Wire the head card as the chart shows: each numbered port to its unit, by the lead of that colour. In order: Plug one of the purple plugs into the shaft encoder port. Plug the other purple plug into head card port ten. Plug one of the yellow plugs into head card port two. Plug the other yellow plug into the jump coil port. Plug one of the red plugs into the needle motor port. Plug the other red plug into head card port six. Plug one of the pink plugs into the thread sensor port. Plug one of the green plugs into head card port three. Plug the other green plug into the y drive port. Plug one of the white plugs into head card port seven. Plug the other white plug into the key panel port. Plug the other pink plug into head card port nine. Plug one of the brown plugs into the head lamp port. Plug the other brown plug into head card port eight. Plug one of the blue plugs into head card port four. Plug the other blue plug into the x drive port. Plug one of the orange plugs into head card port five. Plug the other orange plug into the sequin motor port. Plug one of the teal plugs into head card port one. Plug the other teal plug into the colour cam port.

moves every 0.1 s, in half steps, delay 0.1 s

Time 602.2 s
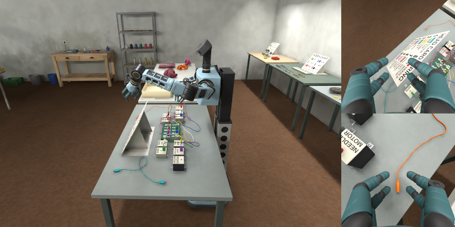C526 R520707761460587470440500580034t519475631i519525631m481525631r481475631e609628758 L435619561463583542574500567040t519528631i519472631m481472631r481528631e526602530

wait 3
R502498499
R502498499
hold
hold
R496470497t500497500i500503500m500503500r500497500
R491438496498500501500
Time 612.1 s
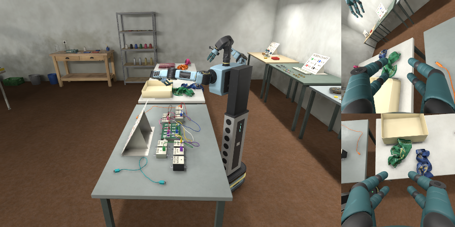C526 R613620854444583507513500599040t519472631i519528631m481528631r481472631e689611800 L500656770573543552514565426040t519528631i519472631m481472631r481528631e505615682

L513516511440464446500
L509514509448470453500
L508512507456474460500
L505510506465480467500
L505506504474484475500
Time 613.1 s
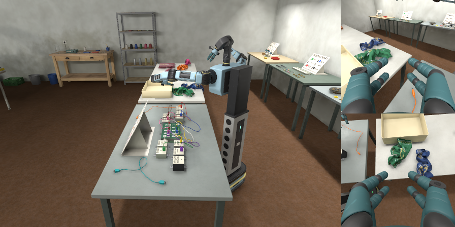C526 R613620854444583507512500599040t519472631i519528631m481528631r481472631e689611800 L503661774576534555559500419040t519528631i519472631m481472631r481528631e506619686

hold
hold
L503498496
hold
L502498495
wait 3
L504502495
L511518492
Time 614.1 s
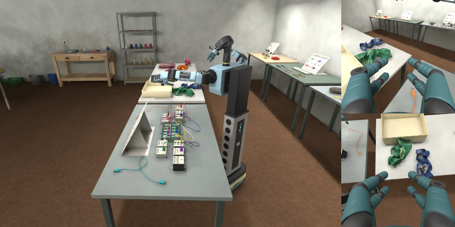C526 R613620854444583507512500599040t519472631i519528631m481528631r481472631e689611800 L503661774576534555559500419040t519528631i519472631m481472631r481528631e506619686

L519540485
L529568478
L538590473t500496500i500504500m500504500r500496500
L542604469t500493499i500511498m500511498r500490498e497532486
L544610468t500497500i500504500m500503500r500496500
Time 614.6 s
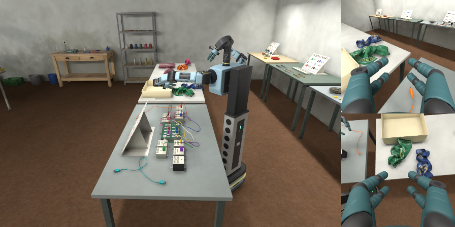C526 R613620854444583507512500599040t519472631i519528631m481528631r481472631e689611800 L507672771576534555559500419037t519526631i519473631m481474631r481527631e505622683

L545610465t500491498i500513497m500513497r500487497
L545610465t500501501i500497501m500498501r500502501
L545610465i500497501m500497501
L543608466
L539594471t500502500
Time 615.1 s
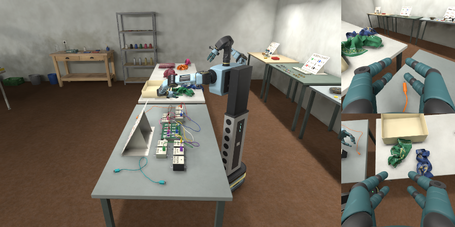C526 R613620854444583507512500599040t519472631i519528631m481528631r481472631e689611800 L516695765576534555559500419029t519523631i519478631m481478631r481522631e505630680

L533576476
L521546484
hold
L503506496
hold
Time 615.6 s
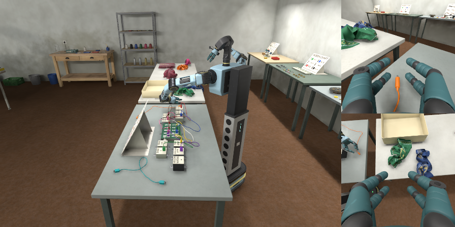C526 R613620854444583507512500599040t519472631i519528631m481528631r481472631e689611800 L522707761576534555559500419031t519524631i519477631m481476631r481524631e507638680

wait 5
L500498500
hold
hold
hold
hold
L500526496500498500500
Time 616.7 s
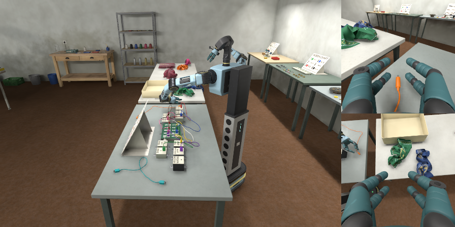C526 R613620854444583507512500599040t519472631i519528631m481528631r481472631e689611800 L521707762576534555559500419031t519524631i519477631m481476631r481524631e507638680

L498552496
L500562496
L501554497
L501536497
L502522499
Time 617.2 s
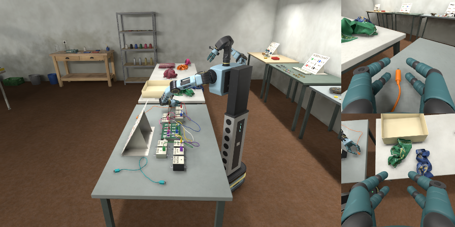C526 R613620855444583507513500599040t519472631i519528631m481528631r481472631e689611800 L521717761576534556559500419031t519524631i519477631m481476631r481524631e510644684

L501510497
hold
hold
hold
Lt500495500i500505500m500505500r500495500
hold
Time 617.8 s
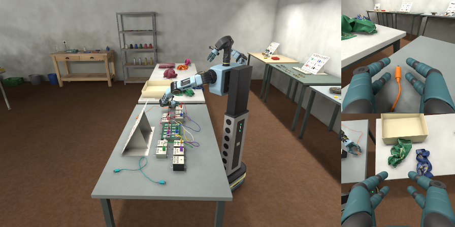C526 R613620854444583507512500599040t519472631i519528631m481528631r481472631e689611800 L521719761576534556559500420031t519524631i519477631m481476631r481524631e511647685

Lt500495500i500506500m500505500
Lt500495500i500506500m500505500r500495500
Lt500495500i500505500m500505500r500495500
Lt500495500i500506500m500505500r500495500
Lt500495500i500506500m500505500r500495500
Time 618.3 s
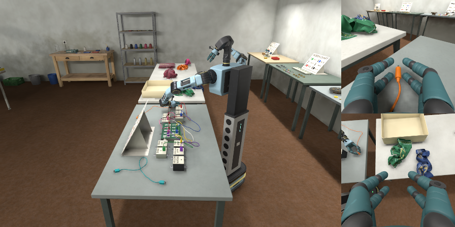C526 R613620854444583507512500599040t519472631i519528631m481528631r481472631e689611800 L521719761576534556559500420015t519516631i519485631m481483631r481517631e511647685

Lt500495500i500506500m500505500r500495500
Lt500495500i500506500m500505500r500495500
Lt500495500i500506500m500501500r500499500
Lt500495500i500505500r500500499
Lt500498500i500501499m500503499r500497499
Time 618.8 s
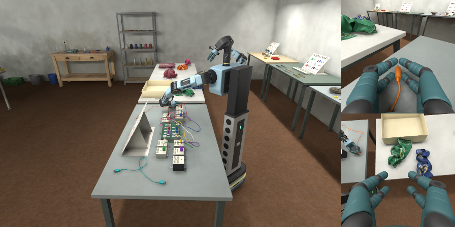C526 R613620854444583507512500599040t519472631i519528631m481528631r481472631e689611800 L521719761576534556560500420000t519508631i519493631m481486632r481514632e511647685

Li500500499
Lt500501499i500499499m500504499
L502496499t500502500i500498500r500496500
L502490499i500498500
L502480499m500505499
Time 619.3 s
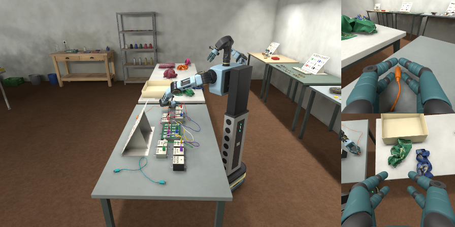C526 R613620854444583507512500599040t519472631i519528631m481528631r481472631e689611800 L521719761576534556559500420001t519508631i519492631m481486632r481513632e511647685

L501466497t500501500m500506499r500495499
L501454497
L501440497m500507498r500494498
L501446497m500507498r500493498e484458486
L503462496m500508497r500492497
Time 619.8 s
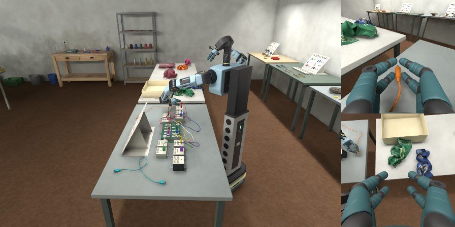C526 R613620854444583507512500599040t519472631i519528631m481528631r481472631e689611800 L521711761575535556560500420003t519510631i519491631m481487632r481513632e508641682

hold
Lm500509497r500491496
Lm500510497
Lm500510496r500490496
Lm500511496
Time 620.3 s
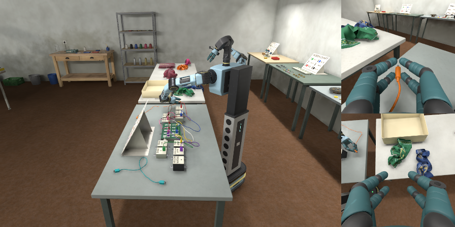C526 R613620855444583507512500599040t519472631i519528631m481528631r481472631e689611800 L521708761575534556560500420003t519510631i519491631m481487632r481513632e507637680

Lr500489496
Lm500512495
Lr500488495e502512495
L499498498m500513495r500487495
L496480497e497504481
L495454496m500513494r500486494
L493418495501500502500m500514494
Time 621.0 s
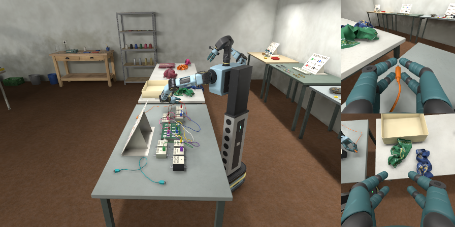C526 R613620854444583507512500599040t519472631i519528631m481528631r481472631e689611800 L521707761576534556560500420003t519510631i519491631m481488632r481513632e507638679

L490390494r500485494
L483370493m500515494
L479364491m500515493r500484493
L471362488m500516493
L464366487r500483493
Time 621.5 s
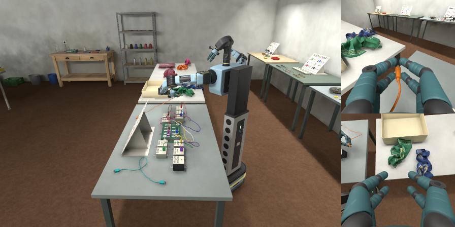C526 R613620854444583507512500599040t519472631i519528631m481528631r481472631e689611800 L518686761575535556560501420003t519510631i519490631m481488632r481513632e503627669

L454368486
L449370484m500517492r500482492
L445372481
L445372481m500518492r500481492e503460496
L442374483504500498500m500518491e503456510
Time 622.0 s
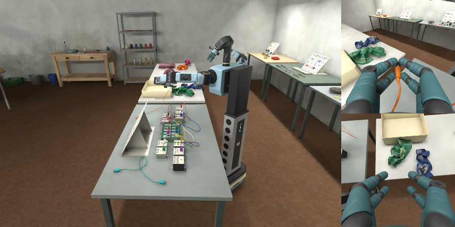C526 R613620854444583507512500599040t519472631i519528631m481528631r481472631e689611800 L509659758575535556560501420003t519510631i519490631m481488632r481512632e503617662

L440374484506500499500r500480491
L438376485512500501500m500519491
L436376486522498502500
L434378485529496503500r500479490
L434382485535494507500m500520490
